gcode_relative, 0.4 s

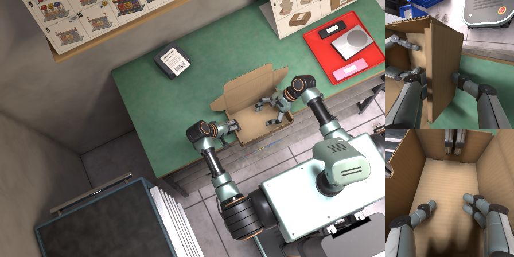R 449 -37 843, 1 68 -73, 99 10 11, 51, tips 0 -35 146, 12 33 147, -12 33 147. L 447 105 854, 1 -58 -81, -3 81 -58, 6, tips 0 11 142, 12 -12 145, -12 -13 145. Base. Camera -19 261 2571, 30 0 -95, -41 -90 -13

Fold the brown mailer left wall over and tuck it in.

T1 G91 G1 X0.0 Y0.0 Z0.0 A0.0 B0.0 C0.0 S58.1
T1 M100 (thumb) 0.0 1.7 0.8
T2 G91 G1 X-0.2 Y1.4 Z1.6 A-2.8 B-0.2 C0.0 S0.0
T2 M100 (thumb) 0.0 -1.1 -0.3
T2 M100 (index) 0.0 1.2 0.0
T2 M100 (middle) 0.0 1.8 -0.8
